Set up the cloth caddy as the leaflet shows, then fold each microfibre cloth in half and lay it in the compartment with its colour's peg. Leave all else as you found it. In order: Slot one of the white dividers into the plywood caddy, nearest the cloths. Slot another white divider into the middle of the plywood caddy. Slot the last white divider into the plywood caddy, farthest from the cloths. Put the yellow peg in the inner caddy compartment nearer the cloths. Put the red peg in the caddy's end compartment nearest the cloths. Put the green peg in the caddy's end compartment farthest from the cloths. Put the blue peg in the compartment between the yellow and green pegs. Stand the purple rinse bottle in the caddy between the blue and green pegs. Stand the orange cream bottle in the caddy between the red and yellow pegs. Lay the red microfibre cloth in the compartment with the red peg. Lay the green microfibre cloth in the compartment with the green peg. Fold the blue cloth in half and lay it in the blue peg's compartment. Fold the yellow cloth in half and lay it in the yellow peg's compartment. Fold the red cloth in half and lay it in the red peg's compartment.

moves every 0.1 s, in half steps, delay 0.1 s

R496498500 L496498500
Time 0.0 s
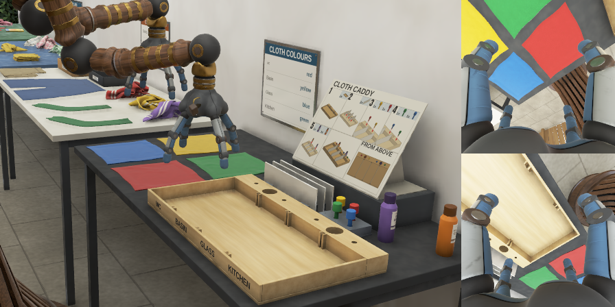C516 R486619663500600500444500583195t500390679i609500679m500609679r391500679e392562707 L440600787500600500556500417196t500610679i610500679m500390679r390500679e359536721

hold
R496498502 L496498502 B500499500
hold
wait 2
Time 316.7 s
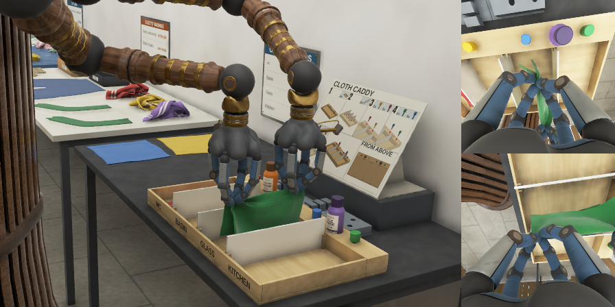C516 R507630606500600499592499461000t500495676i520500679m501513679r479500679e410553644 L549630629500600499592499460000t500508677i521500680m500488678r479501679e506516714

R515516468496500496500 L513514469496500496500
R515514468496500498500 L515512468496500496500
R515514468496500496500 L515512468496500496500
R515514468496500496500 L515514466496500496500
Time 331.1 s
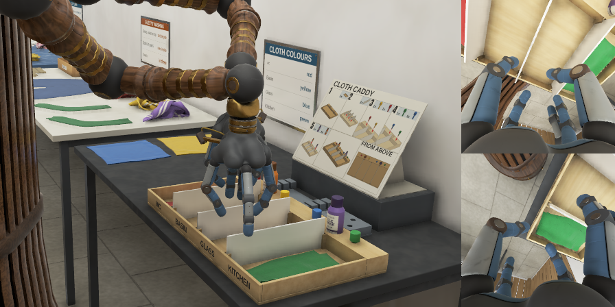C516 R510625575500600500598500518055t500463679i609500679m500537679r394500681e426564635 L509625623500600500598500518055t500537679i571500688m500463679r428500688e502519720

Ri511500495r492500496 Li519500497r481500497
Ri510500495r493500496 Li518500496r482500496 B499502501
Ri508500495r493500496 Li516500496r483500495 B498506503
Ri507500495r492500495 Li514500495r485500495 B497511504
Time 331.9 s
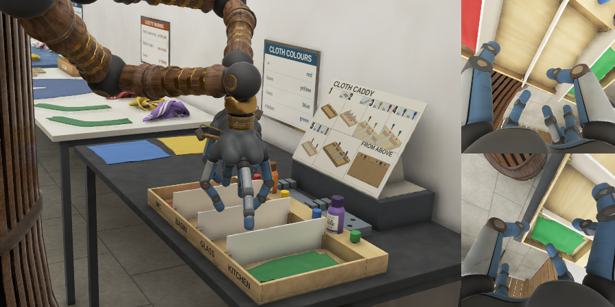C516 R509625582500600500598500520055t500463679i629500669m500537679r376500672e424564643 L507625630500600500598500520055t500537679i607500681m500463679r390500680e498519729

Ri507500494r492500494 Li512500493r488500493 B492532513
Ri505500496r492500494 Li513500493r487500493 B491536514
Rr493500494 Li512500493r487500492 B489539516
Rr495500496 Li512500492r489500492 B488542517
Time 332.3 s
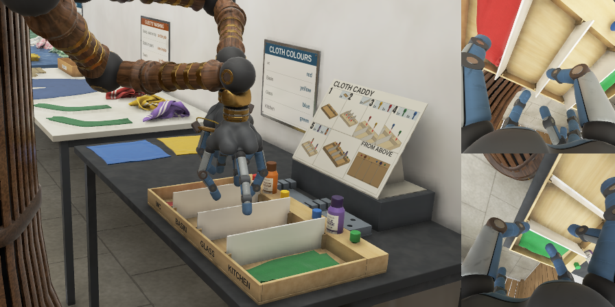C516 R506625600499600500597500524055t500463679i638500662m500537679r366500665e419564659 L503625648500600500597500523055t500537679i621500674m500463679r377500673e489519748

Li510500492r491500493 B488545519
Li510500492r492500493 B487548520
Li508500494 B486551521
B486553521
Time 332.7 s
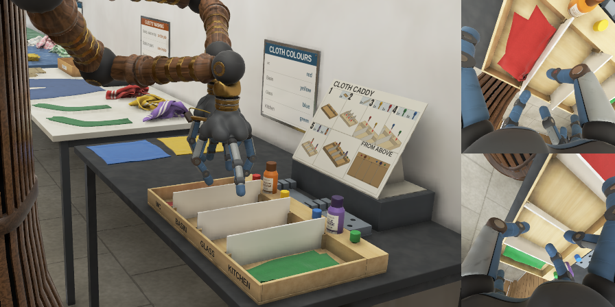C516 R500625630500600500595500530055t500463679i639500661m500537679r360500661e410564681 L494625678500600500596500530055t500537679i635500664m500463679r363500663e475519774

B486555522
B485557523
B484558524
B484559524
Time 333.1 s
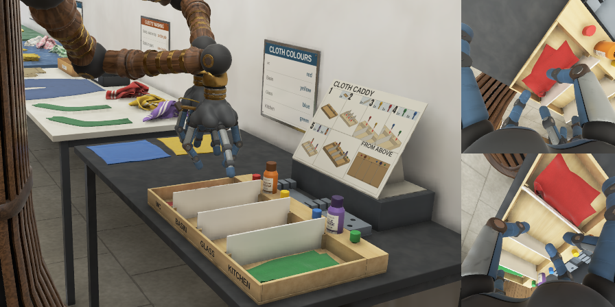C516 R493625658499600500593500536055t500463679i639500661m500537679r360500661e398564707 L483625706500600500594500535055t500537679i640500661m500463679r361500661e457519804

B483559524
B483560525
B484560525
B484559524
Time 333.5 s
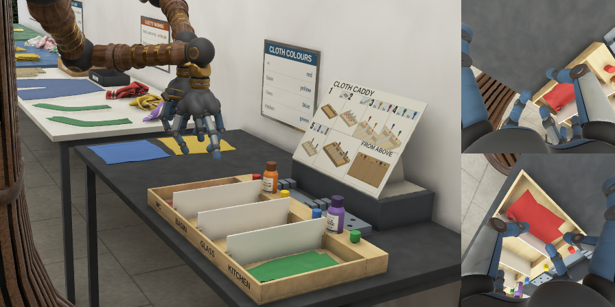C516 R479625697499600500590500543055t500463679i639500661m500537679r360500661e383564734 L466625743500600500590500543055t500537679i640500660m500463679r361500661e434519835

B484558524
B484558524
B485557523
B485555522
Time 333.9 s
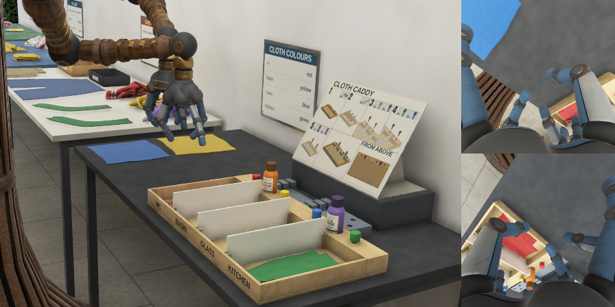C516 R465625730499600500587500550055t500463679i639500661m500537679r360500661e366564760 L448625775500600500587500550055t500537679i640500660m500463679r361500661e409519865

B485552521
B486550521
B487548520
B488545518
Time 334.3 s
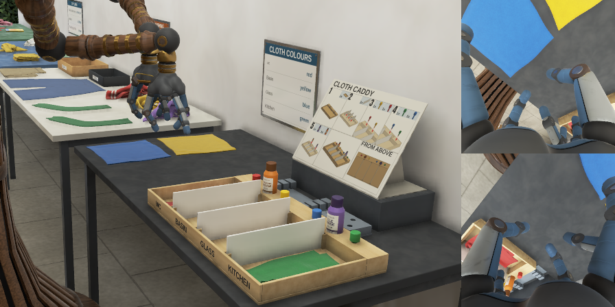C516 R449625759500600500583500556055t500463679i639500661m500537679r360500661e349564782 L429625803500600500583500556055t500537679i640500660m500463679r361500661e385519889

B489542517
B490539516
B491535514
B492531513
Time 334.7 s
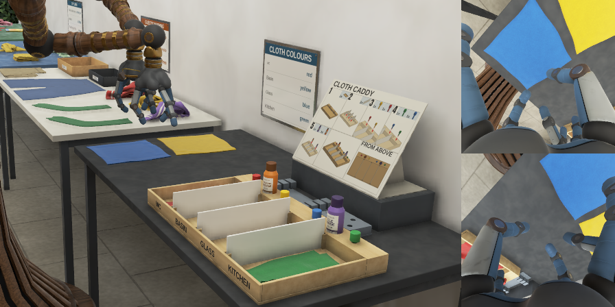C516 R436625782500600500580500560055t500463679i639500661m500537679r360500661e334564799 L413625824500600500580500560055t500537679i640500660m500463679r361500661e364519908

B493528511
B494524509
B495519508
B496515507
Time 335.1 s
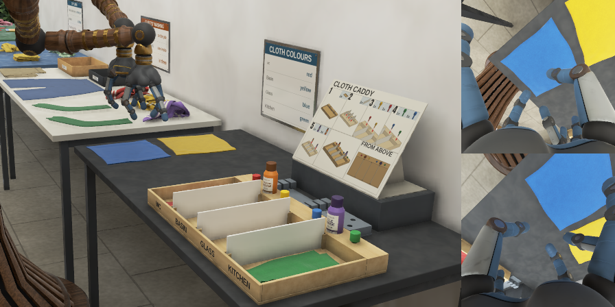C516 R426625796500600500578500563055t500463679i639500661m500537679r360500661e324564810 L402625838500600500578500563055t500537679i640500660m500463679r361500661e350519920

B497511505
B498506502
hold
hold
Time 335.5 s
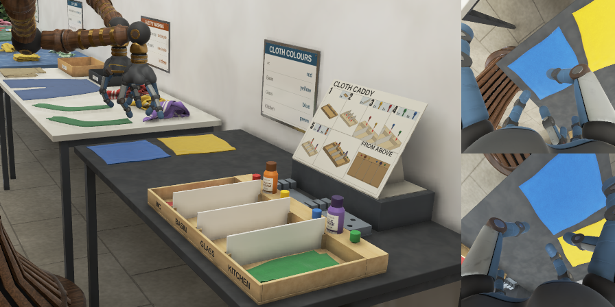C516 R422625802500600500577500564055t500463679i639500661m500537679r360500661e320564814 L397625843500600500577500564055t500537679i640500660m500463679r361500661e344519924

hold
hold
hold
hold
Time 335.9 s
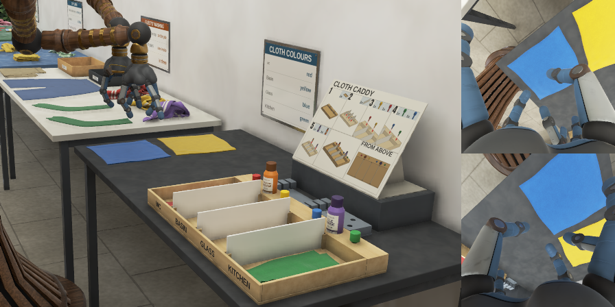C516 R423625801499600500577500564055t500463679i639500661m500537679r360500661e320564814 L398625843500600500577500564055t500537679i640500660m500463679r361500661e344519924

hold
hold
hold
R500506498 L500504498
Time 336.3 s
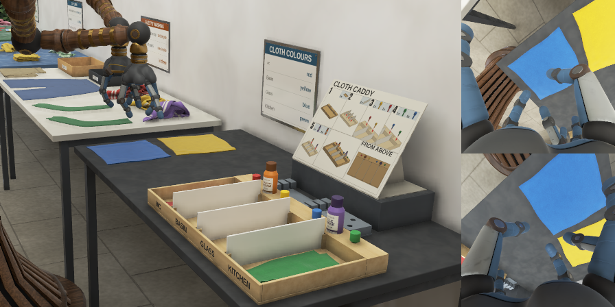C516 R422625802500600500577500564055t500463679i639500661m500537679r360500661e319564814 L398625843500600500577500564055t500537679i640500660m500463679r361500661e344519924

R498514500 L498512500
R496528504 L496526504
R495540507 L497540506
R495550507 L495550509
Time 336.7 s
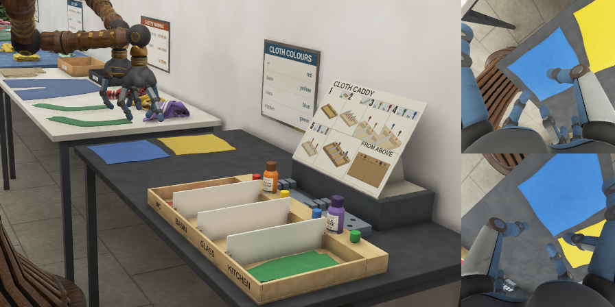C516 R422628802499600500577500564055t500463679i639500661m500537679r360500661e319565813 L397628844500600500577500564055t500537679i640500660m500463679r361500661e344521924

R497556508 L495556509
R497558508 L495558509
R495558509e497514490 L495558511
R495558509e499512490 L497558510
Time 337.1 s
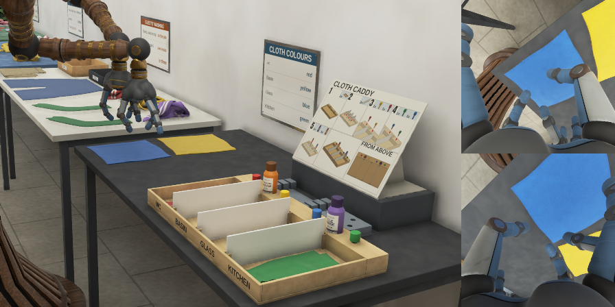C516 R421641805499600500577501564055t500463679i639500661m500537679r360500661e318570810 L397641846500600500577500564055t500537679i640500660m500463679r361500661e342529924

R497558510e501516488 L495558509
R497558506e503518488 L497558506
R496558502e503518488 L498556504
R498552500e505516489 L498550500
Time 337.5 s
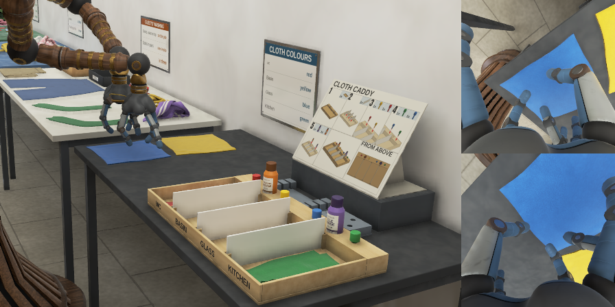C516 R421654807499600500577501564055t500463679i639500661m500537679r360500661e317573807 L396654849500600500577500564055t500537679i640500660m500463679r361500661e340537923

R500544500 L498544498
R500530498 L498532498
R500518496 L498516498
L500506498
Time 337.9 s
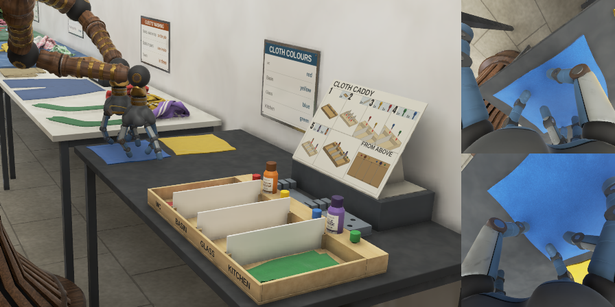C516 R421664808499600500577501564055t500463679i639500661m500537679r360500661e318576805 L396664849500600500577500564055t500537679i640500660m500463679r361500661e340543921

R498500498
hold
hold
R500500498 L500500496
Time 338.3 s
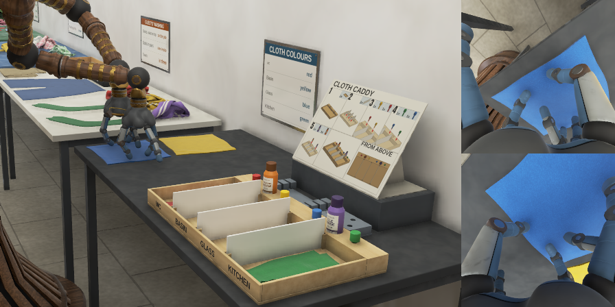C516 R420665808500600500577500564055t500463679i639500661m500537679r360500661e318576805 L396665849500600500577500564055t500537679i640500660m500463679r361500661e340543920

R500502496502500498500 L498502496
R500504496 L498502496
R498504496 L498502496
R498502498 L498504496
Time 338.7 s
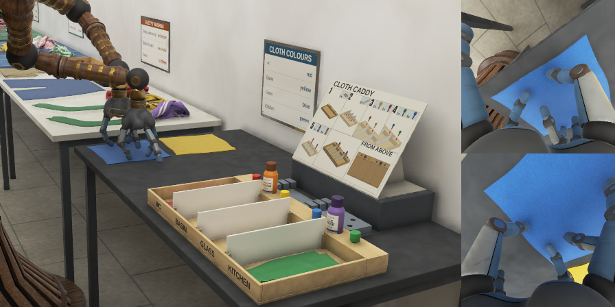C516 R420666807500600501577499564055t500463679i639500661m500537679r360500661e318577804 L396666849500600500577500564055t500537679i640500660m500463679r361500661e340544920

R500502498 L496504498
R500502498
L498500498
hold
hold
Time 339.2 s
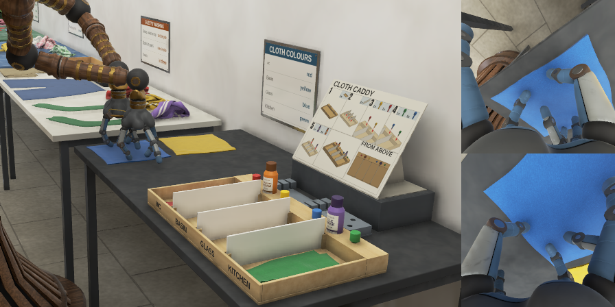C516 R420667807500600500577500564055t500463679i639500661m500537679r360500661e318577804 L395667849500600500577500564055t500537679i640500660m500463679r361500661e340544920

R500500498502500498500
hold
hold
R500502498
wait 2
Rt500510500m500494501
hold
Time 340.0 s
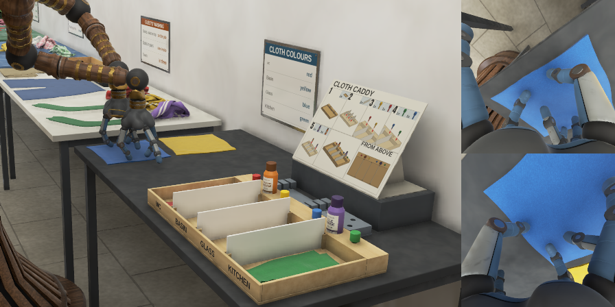C516 R420667807501600501577499564055t500463679i639500661m500537679r360500661e317577804 L395667849500600500577500564055t500537679i640500660m500463679r361500661e340544920

hold
Rm500493499
L500502498
hold
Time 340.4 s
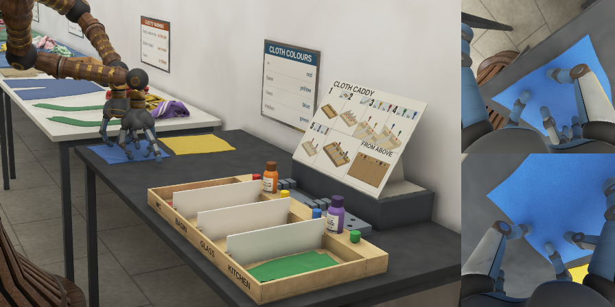C516 R420666807500600501577499564042t500470680i639500661m500532680r360500661e317577804 L395667849500600500577500564055t500537679i640500660m500463679r361500661e340544920

hold
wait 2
Lt500493500m500508500
Lt500490501m500507501
Lt500491500m500508500
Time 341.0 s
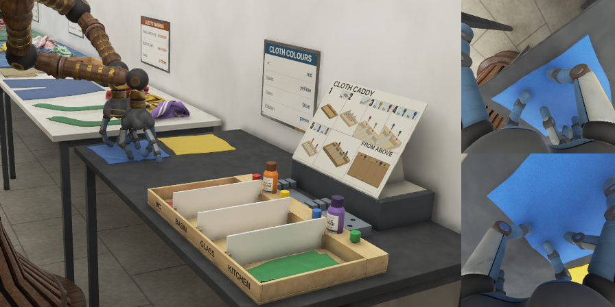C516 R420666807500600501577499564037t500471679i639500661m500527679r360500661e317577804 L396667849500600500577500564054t500537679i640500660m500463679r361500661e340544920

Lm500506500
hold
hold
hold
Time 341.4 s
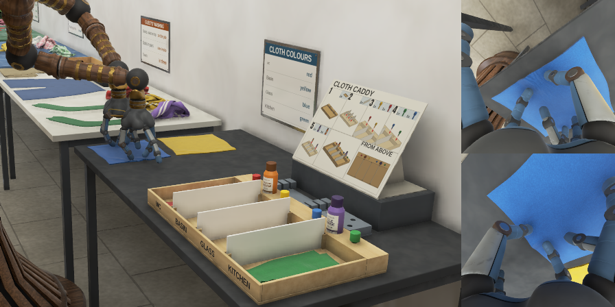C516 R420666807500600501577499564037t500471679i639500661m500527679r360500661e317577804 L396667849501600500577499564040t500530680i640500660m500471679r361500661e340544920

hold
hold
Rt500509499m500494500
hold
Rt500509499
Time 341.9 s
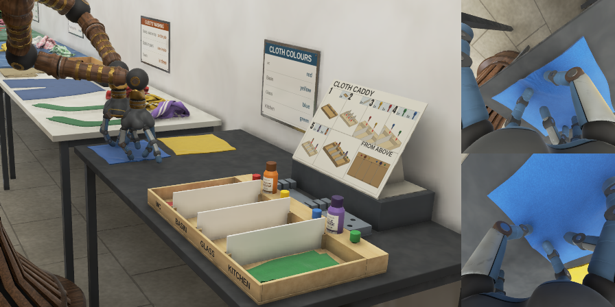C516 R420666807500600500577499564036t500471680i639500661m500526679r360500661e317577804 L396667849500600500577500564039t500530679i640500660m500472679r361500661e340544920

Rm500496500
hold
hold
hold
hold
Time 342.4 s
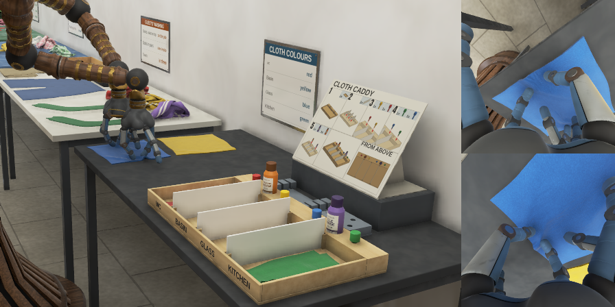C516 R420666807501600501577499564022t500478679i639500661m500520679r360500661e317577804 L395667849500600500577500564038t500530679i640500660m500472679r361500661e340544920

hold
Lt500490500m500508500
hold
hold
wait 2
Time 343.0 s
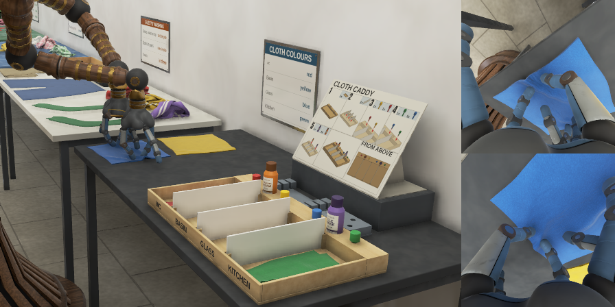C516 R420666807501600501577499564022t500479679i639500661m500520679r360500661e317577804 L395666849500600499577501564025t500520680i640500660m500476680r361500661e340544920

hold
hold
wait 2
Rt500508500
hold
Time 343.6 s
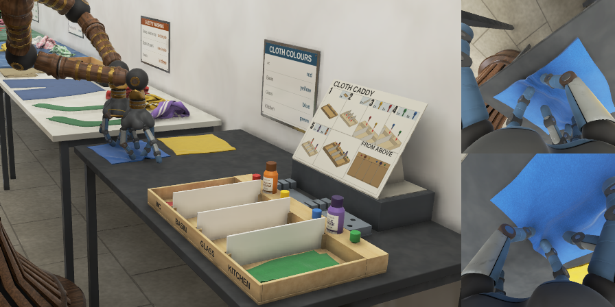C516 R420666807501600501577499564022t500479679i639500661m500520679r360500661e317577804 L395666849499600499577501564025t500520679i640500660m500476680r361500661e340544920

Rt500508500
Rt500510497
Rt500509497
hold
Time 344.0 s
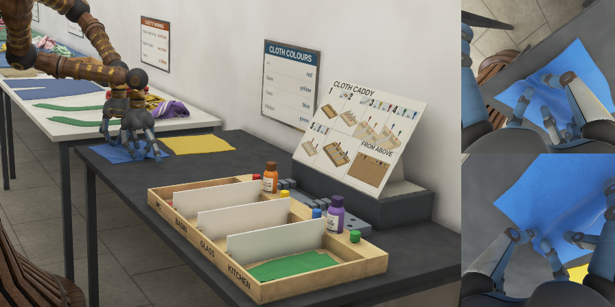C516 R420666807501600501577499564013t500488679i639500661m500520679r360500661e317577804 L395666849499600499577501564024t500520679i640500660m500476680r361500661e340544920

hold
hold
hold
Lt500494500
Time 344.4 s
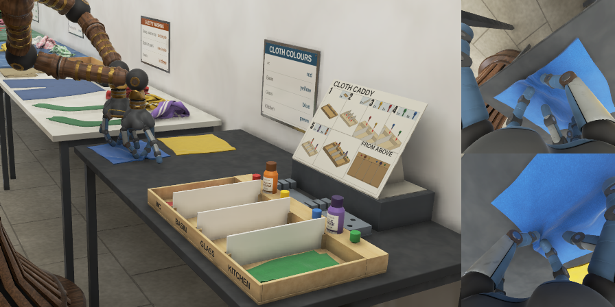C516 R420667807501600501577498564007t500492678i639500661m500519679r360500661e317577804 L395666849499600499577501564025t500520679i640500660m500476680r361500661e340544920

Lt500488498
hold
hold
hold
